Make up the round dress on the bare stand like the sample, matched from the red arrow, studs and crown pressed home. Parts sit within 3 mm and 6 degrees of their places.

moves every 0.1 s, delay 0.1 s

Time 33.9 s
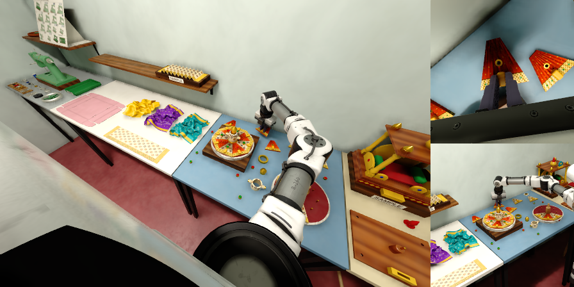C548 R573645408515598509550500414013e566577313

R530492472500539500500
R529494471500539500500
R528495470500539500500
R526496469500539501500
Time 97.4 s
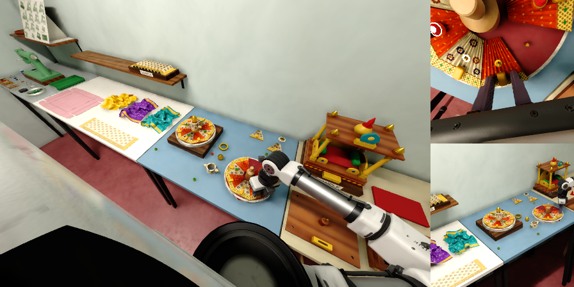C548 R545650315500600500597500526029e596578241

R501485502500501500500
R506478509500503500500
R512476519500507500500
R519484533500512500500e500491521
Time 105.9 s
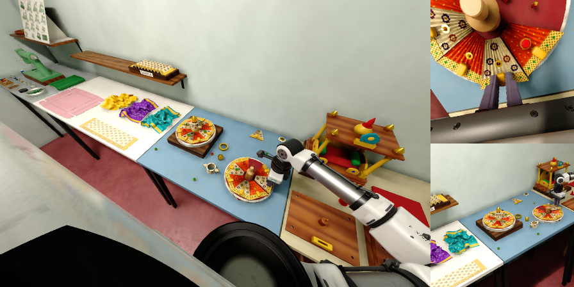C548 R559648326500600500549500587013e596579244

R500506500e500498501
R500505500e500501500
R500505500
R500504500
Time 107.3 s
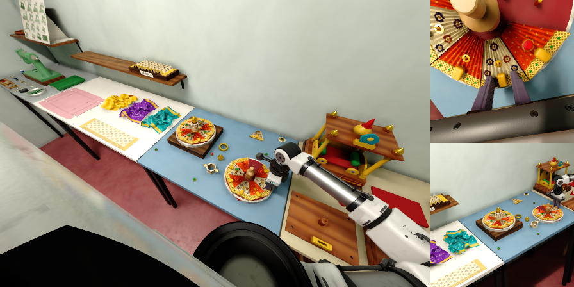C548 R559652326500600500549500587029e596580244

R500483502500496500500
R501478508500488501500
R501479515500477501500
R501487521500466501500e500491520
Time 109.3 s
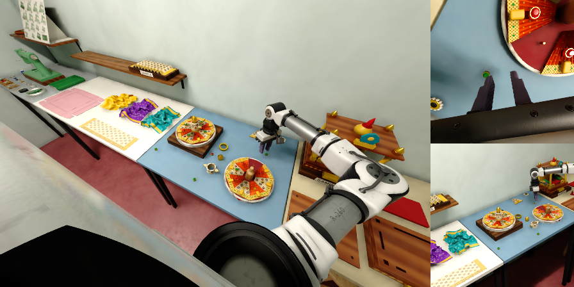C548 R561643372505599491417499444029e583574292

R503503527500455498500e489499520
R503503527500456498500e488499519
R502503528500456498500e488500518
R502503528500456498500e489500515
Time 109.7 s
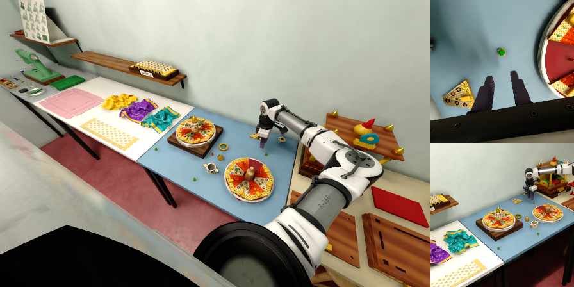C548 R562645382511599495461500408029e579574298

R501503528500455498500e490502514
R502503528501455498500
R501504528501456498500
R501504528501456499500e490504511
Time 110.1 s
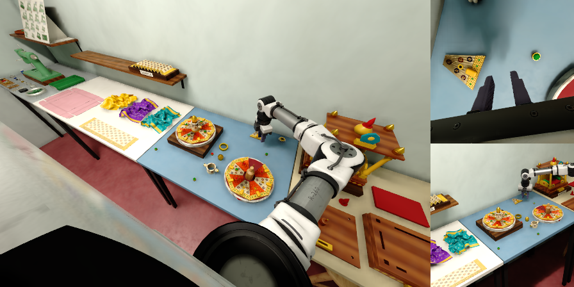C548 R563646395514599504533500406029e573576305

R500505528501457499500e489503512
R501505525502460499500e491506510
R500505521502466499500e492508509
R500503515502477499500e494505507
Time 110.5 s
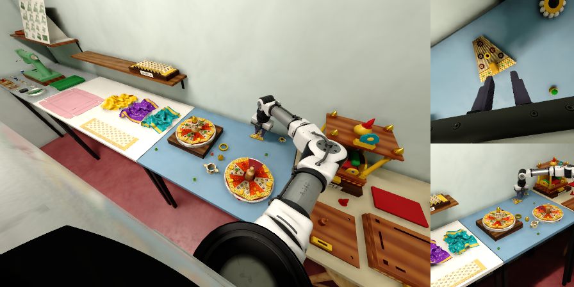C548 R563648405510599512577500436029e570578309

R500503508501487499500
R500502503500494500500
R500500501500498500500
R500500500
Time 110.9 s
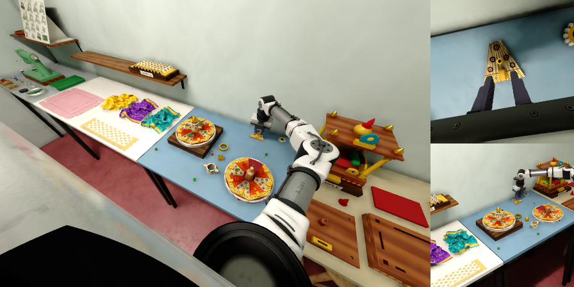C548 R563650409507599515590500456029e568580311

hold
R500502500
R500506500
R499511499500501500500
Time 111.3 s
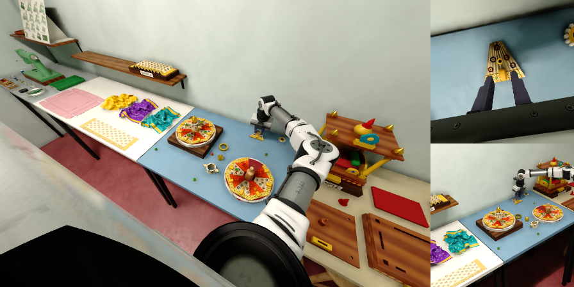C548 R563650409508599515590500456029e568580311

R499514499
R500515500
R500511500
R500506500
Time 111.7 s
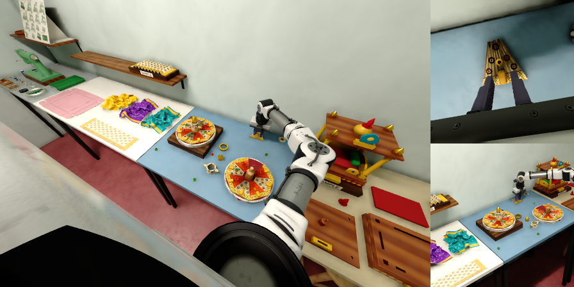C548 R563655409508599515589500455029e567583311

hold
hold
R500500500
hold
R500500500500500500471
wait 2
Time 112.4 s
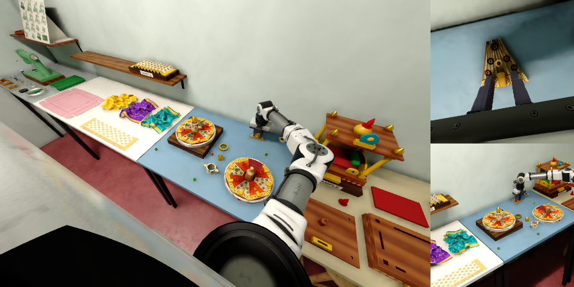C548 R563657409508599515589500455029e567584311

hold
hold
hold
R500498499
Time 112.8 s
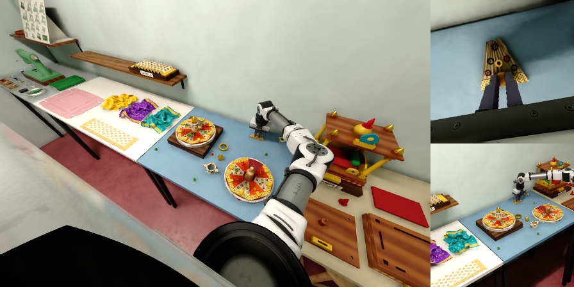C548 R563657409508599515589500455013e567584311

R499492497
R498485489
R494481473e523485478
R491480459500503501500e530482468
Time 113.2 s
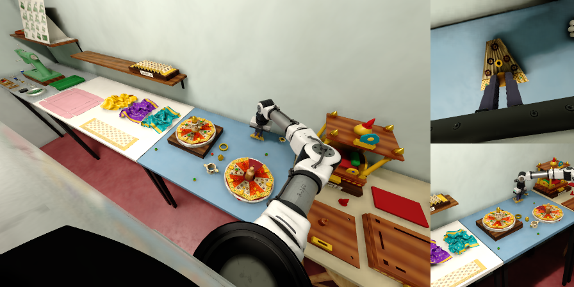C548 R562651404508598516589500455013e572580306

R489483451499509501500e529483464
R490487454499519501500e522486470
R493493466499532501500e511491484
R496497477499542500500e503494495
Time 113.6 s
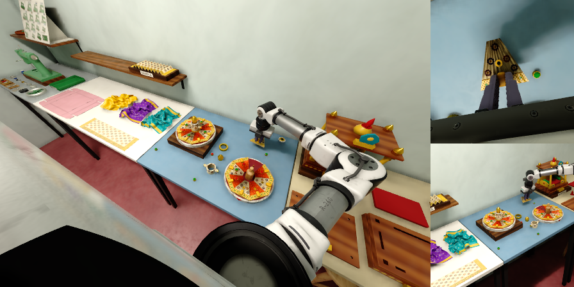C548 R558645386511598514574501433013e582574294

R498498482499546500500e499497502
R498498484499547500500e498499503
R498498486499547500500e497498504
R497498486500547500500e497499505
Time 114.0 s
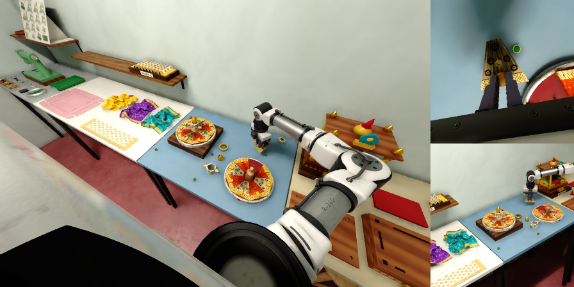C548 R557645380517598504523500403013e582574294

R497498487500547500500e498500503
R497498487500548500500
R497498487500548500500
R496498488500547500500e501504499
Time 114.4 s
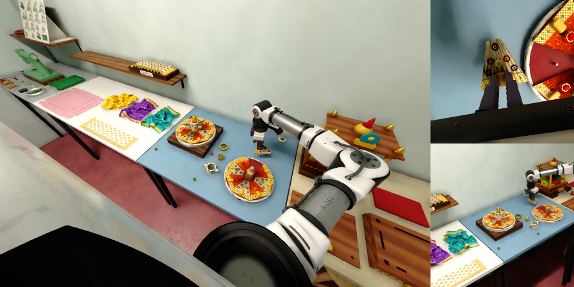C548 R556643373515598491447500415013e581574295

R496499488500547500500e502502497
R496499487500547500500e503503496
R495499487500547501500e505507492
R495499487500547501500e507506488
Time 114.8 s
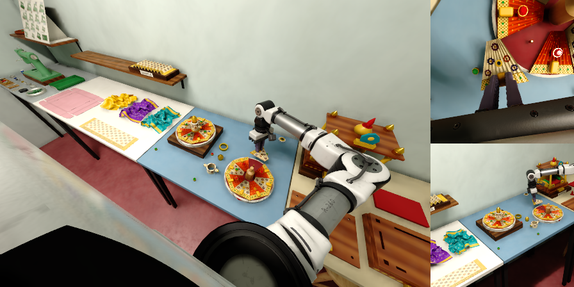C548 R554642369507599485408501460013e582574294

R495499486500547500500e507506488
R495500485499545500500e509506483
R494501484499541501500e509503483
R494503484500533501500e509503482
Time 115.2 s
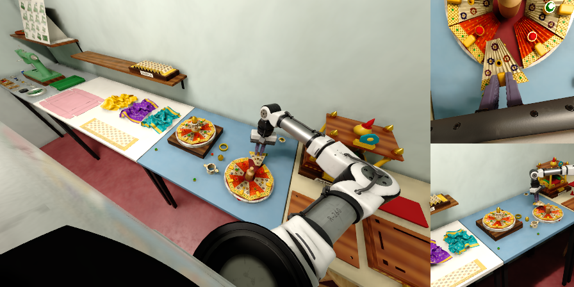C548 R552643363496599483403500526013e585578289

R496504486500520500500e507504485
R497505490500509500500e504507490
R498504495e502503495
hold
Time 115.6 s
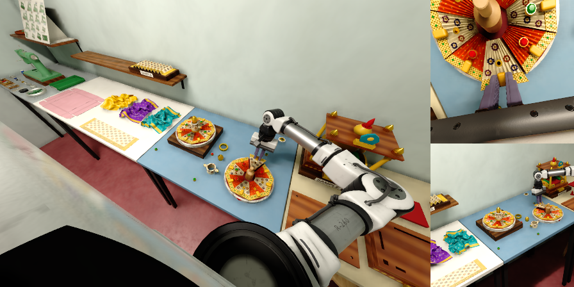C548 R550645357491599485413500550013e588580282

hold
hold
R500501500
R498502499
R497504499
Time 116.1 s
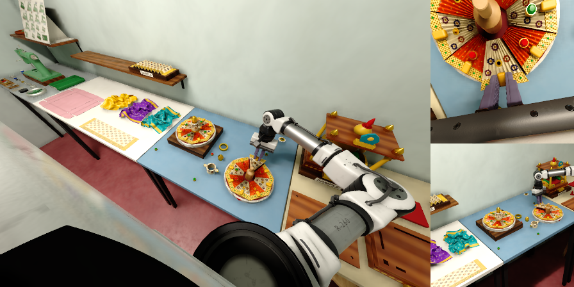C548 R550645357491599485413500549013e588579282

R498505499
R500506500
R500506500
R500506500
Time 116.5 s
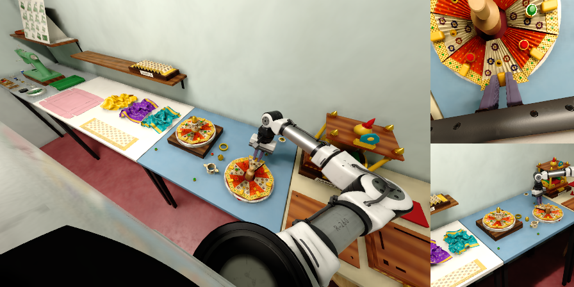C548 R549647357491599485413500549013e588580282

R500506500
R500506500
R500506500
R500506500
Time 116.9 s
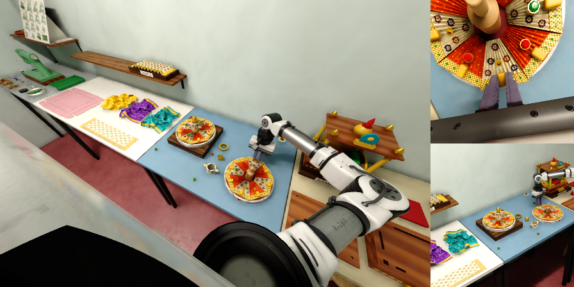C548 R549649357491599485413500549013e588582282

R500504500
hold
hold
R500501500500500500516
hold
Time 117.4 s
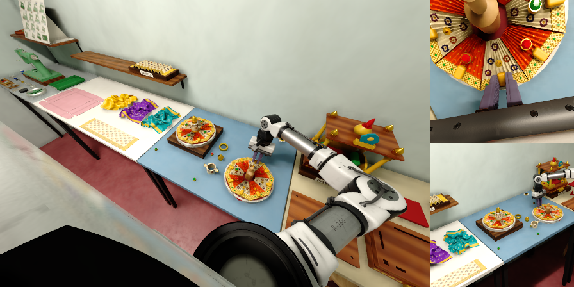C548 R549651357491598485413500549013e588583282

hold
hold
R500498500
R500492500
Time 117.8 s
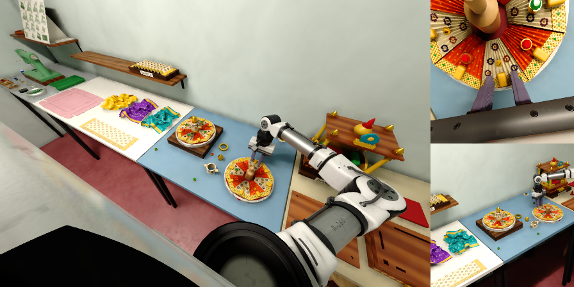C548 R549651357491598485413500549029e588583282

R502485501
R508478507502500499500
R516478514503499498500e500485502
R527490524506498497500e498491506
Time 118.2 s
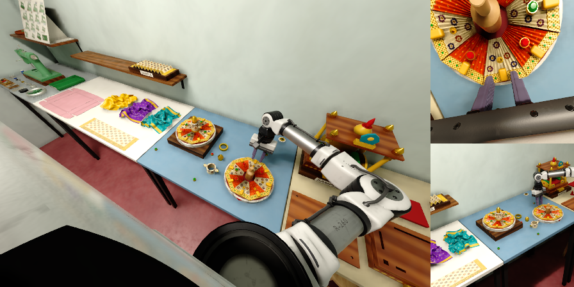C548 R551645358492599486413500549029e588580282

R535504531508498496500e497499507
R535514530508498496500e497505506
R530516526507498496500e497507505
R521514518505498497500e497506506
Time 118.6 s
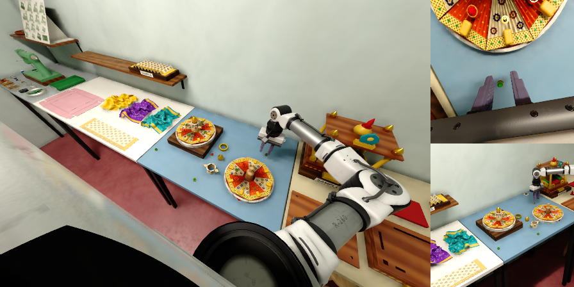C548 R564645369497600495412500547029e587579284

R512510510503499498500
R504506504
hold
hold
